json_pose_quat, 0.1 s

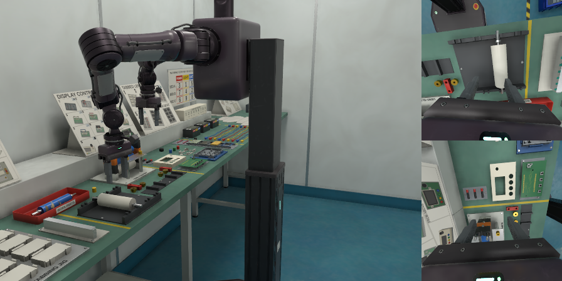R 495 -185 215, 0 0 -100, -100 0 0, 70. L 347 282 112, 0 0 -100, 21 98 -1, 58. Base. Camera -420 1302 525, 37 -90 -22, -93 -38 -1
{"right": {"position": [0.495, -0.185, 0.215], "rotation": [0.000, -0.707, 0.707, 0.000], "gripper": 0.070}, "left": {"position": [0.347, 0.282, 0.112], "rotation": [0.001, -0.104, -0.995, 0.003], "gripper": 0.058}, "base": [0.000, 0.000, 0.000]}

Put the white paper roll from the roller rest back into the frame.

{"right": {"position": [0.495, -0.184, 0.214], "rotation": [0.000, -0.707, 0.707, -0.001]}, "left": {"position": [0.338, 0.305, 0.087], "rotation": [0.000, -0.019, -1.000, 0.001]}}
